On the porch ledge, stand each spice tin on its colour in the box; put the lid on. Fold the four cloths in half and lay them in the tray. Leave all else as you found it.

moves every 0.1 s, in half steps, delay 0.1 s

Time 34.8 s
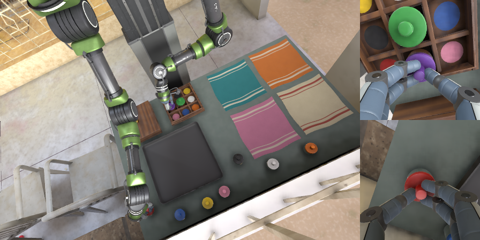C564 R409756248500600500557500582005t500487645i512511646m488507646e402686346 L435754385500600500504500400004t500513645i512492646m488493646e509697445

Lt500501500i500499500m500499500
Lt500502500i500498500m500498500
Lt500503500i500496500m500496500
Lt500504500i500495500m500495500
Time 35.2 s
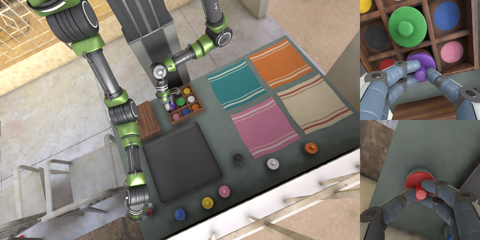C564 R409756248500600500557500582005t500487645i512511646m488507646e402686346 L435754385500600500504500400007t500515645i512491646m488492646e509697445

Lt500511500i500485500m500485500
Lt500508500m500485500
Lt500504500i500491500m500490500
Lm500497500
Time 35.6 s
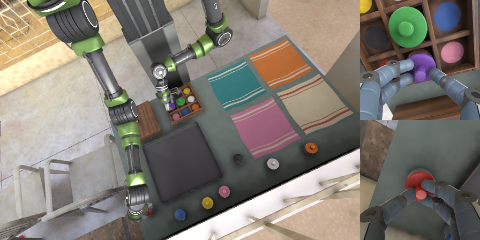C564 R409756248500600500557500582005t500487645i512511646m488507646e402686346 L435754385500600500504500400027t500524645i512480646m488480646e509697445

hold
L501492502
L501482502
L501466502
L499454502
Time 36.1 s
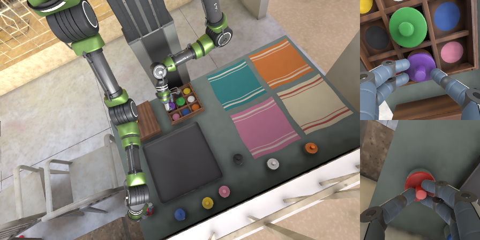C564 R409756248500600500557500582005t500487645i512511646m488507646e402686346 L435754385500600500504500400030t500524645i512477646m488477646e509697446

L502444499498500499500
R499496502 L507438492
R499490502 L520444475498492499500
R501480502 L534454458500480500500
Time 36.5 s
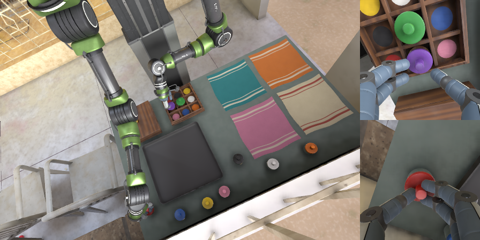C564 R409756248500600500557500582005t500487645i512511646m488507646e402686346 L435746385500600500504500400030t500524645i512477646m488477646e509697446

R501468502 L551472436500470500500
R501456502 L562486418500462500500
R501446502 L571496409500458500500
R501436504t500508497i500492497m500494498 L577502404500458500500
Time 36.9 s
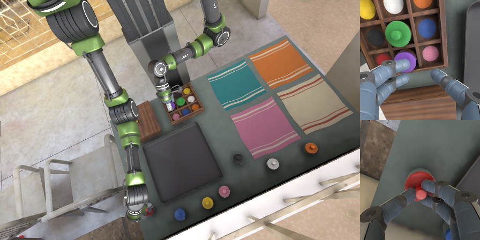C564 R410753248500600500557500582005t500487645i512511646m488507646e402686346 L441740376499600500517500401030t500524645i512477646m488477646e506697446

R505432512t500509496i500491496m500493497 L581502403498460499500
R508434521t500511495i500490495m500492496 L583504404499462498500
R521444542 L586504407499462498500
R531458564t500510496i500489495m500493497 L588504409499462498500
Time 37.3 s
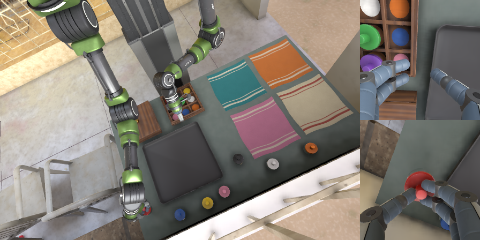C564 R410743249500600500557500582004t500488644i512511646m488506646e402687348 L454740360499600500538501408030t500524645i512477646m488477646e499698444

R543474586500498500500 L590504410498464499500
R551486603 L591502412498464499500
R554494612 L593502413498466499500
R557498617502498501500 L594502415499468498500
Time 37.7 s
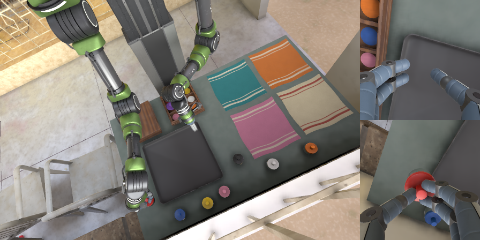C564 R416738260500600500556500583003t500488644i512511646m488505645e402691358 L467741346499600500556501417030t500524645i512477646m488477646e494698438

R554498619502496501500 L596504418499470498500
R552498620 L599502421499472498500
R547500623500496500500 L601502422498472499500
R542498623500496500500 L602502424498472499500
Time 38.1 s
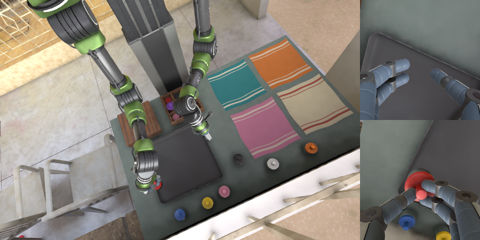C564 R425738278499600500555500584003t500488644i512511646m488505645e401696372 L482742332499600500569501428030t500524645i512477646m488477646e491698428

R540498625500494500500 L603502427500474500500
R535498625502492499500 L605502429500476500500
R531500626502492499500 L606502432501476498500
R529500628502492499500 L606502433499476498500
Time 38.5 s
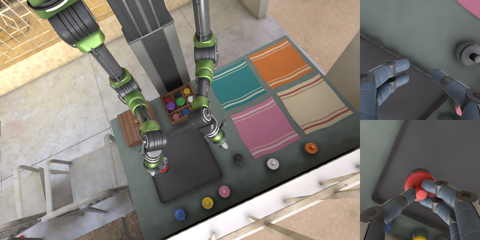C564 R431738298499600499552501585003t500488644i512511646m488505645e396698385 L498742320499600500579501439030t500524645i512477646m488477646e492696416

R524500628502492501500 L599508440499478498500
R520498629500490500500 L589516447498480499500
R515498630500488500500 L568530462498484499500
R513498631502486499500 L545542474
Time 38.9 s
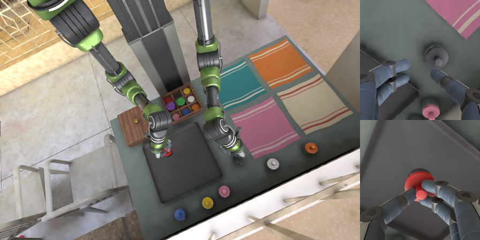C564 R436738317499600500548501588003t500488644i512511646m488505645e388698397 L514744310499600500586501449030t500524645i512477646m488477646e495693405

R509498630502484499500 L524552488
R505500631502480499500 L510554495
R501500630502478501500 L502548501
R496500630502476501500 L500538500
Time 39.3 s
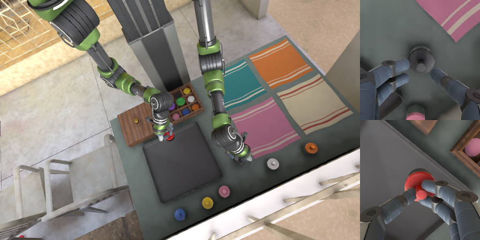C564 R438738338500600500541501591003t500488644i512511646m488505645e376696404 L520751306499600500588500453030t500524645i512477646m488477646e497691401

R493500629502476501500 L499524502
R489500626502474499500
R488498624502470499500
R485498621502464499500
